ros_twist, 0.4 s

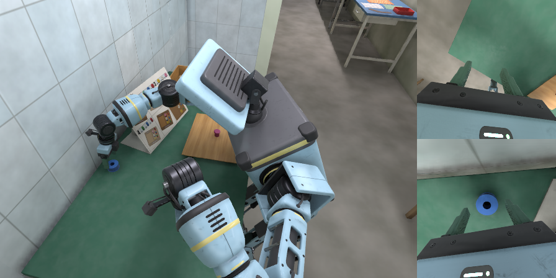R 697 -204 61, 13 -2 -99, -23 -97 -1, 80. L 382 286 284, 0 1 -100, 1 -100 -1, 65. Base. Camera 391 613 912, -14 -72 -68, -99 16 3

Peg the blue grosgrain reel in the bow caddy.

right_twist: {linear: {x: 0.001, y: -0.003, z: -0.064}, angular: {x: 0.00, y: 0.00, z: 0.00}}
right_gripper: {position: 0.080}
left_twist: {linear: {x: 0.000, y: 0.000, z: 0.000}, angular: {x: 0.00, y: 0.00, z: 0.00}}
left_gripper: {position: 0.065}
cmd_vel: {linear: {x: 0.000, y: 0.000}, angular: {z: 0.000}}
